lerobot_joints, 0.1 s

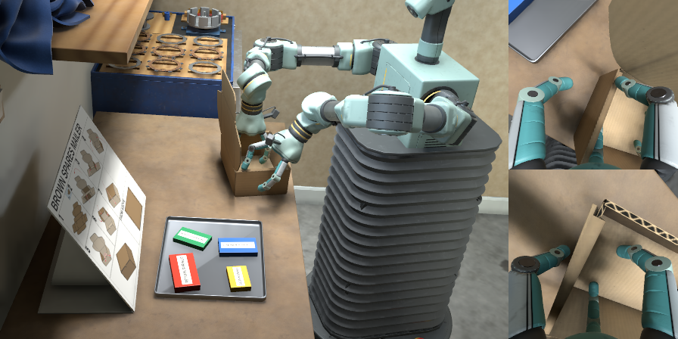R joints 87 17 -84 91 -135 122 128, 506 -50 869, 0 -6 -100, 10 99 -6, 77, tips 0 -47 147, 41 24 147, -39 24 147. L joints 118 36 -123 127 -142 77 49, 525 155 921, 59 -2 -81, 69 -50 52, 74, tips 0 45 147, 37 -21 147, -45 -15 147. Torso joints 272. Base. Camera 922 1489 1787, -24 -82 -52, -97 23 8
{"right_j1.pos": 87.4, "right_j2.pos": 16.7, "right_j3.pos": -84.3, "right_j4.pos": 90.7, "right_j5.pos": -135.1, "right_j6.pos": 121.6, "right_j7.pos": 127.5, "right_grip.pos": 54, "right_thumb_x.pos": 0.0, "right_thumb_y.pos": -47.0, "right_thumb_z.pos": 147.0, "right_index_x.pos": 40.7, "right_index_y.pos": 23.6, "right_index_z.pos": 146.6, "right_middle_x.pos": -39.2, "right_middle_y.pos": 23.5, "right_middle_z.pos": 146.8, "left_j1.pos": 117.6, "left_j2.pos": 35.5, "left_j3.pos": -122.6, "left_j4.pos": 127.4, "left_j5.pos": -142.5, "left_j6.pos": 76.7, "left_j7.pos": 49.0, "left_grip.pos": 52, "left_thumb_x.pos": 0.0, "left_thumb_y.pos": 44.9, "left_thumb_z.pos": 146.7, "left_index_x.pos": 36.6, "left_index_y.pos": -21.5, "left_index_z.pos": 146.9, "left_middle_x.pos": -44.6, "left_middle_y.pos": -14.6, "left_middle_z.pos": 147.1, "t1.pos": 272.2, "forward.pos": 0.0, "left.pos": 0.0, "turn_left.pos": 0.0}

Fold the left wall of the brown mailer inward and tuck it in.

{"right_j1.pos": 86.9, "right_j2.pos": 16.1, "right_j3.pos": -85.6, "right_j4.pos": 90.2, "right_j5.pos": -135.9, "right_j6.pos": 121.6, "right_j7.pos": 127.7, "right_grip.pos": 60, "right_thumb_x.pos": 0.0, "right_thumb_y.pos": -46.9, "right_thumb_z.pos": 147.0, "right_index_x.pos": 46.5, "right_index_y.pos": 26.8, "right_index_z.pos": 148.7, "right_middle_x.pos": -45.2, "right_middle_y.pos": 23.6, "right_middle_z.pos": 146.8, "left_j1.pos": 117.4, "left_j2.pos": 35.7, "left_j3.pos": -123.0, "left_j4.pos": 127.1, "left_j5.pos": -142.0, "left_j6.pos": 76.3, "left_j7.pos": 48.0, "left_grip.pos": 40, "left_thumb_x.pos": 0.0, "left_thumb_y.pos": 42.9, "left_thumb_z.pos": 145.7, "left_index_x.pos": 34.3, "left_index_y.pos": -19.6, "left_index_z.pos": 145.9, "left_middle_x.pos": -34.2, "left_middle_y.pos": -19.6, "left_middle_z.pos": 146.1, "t1.pos": 271.8, "forward.pos": 0.1, "left.pos": 0.0, "turn_left.pos": 0.0}
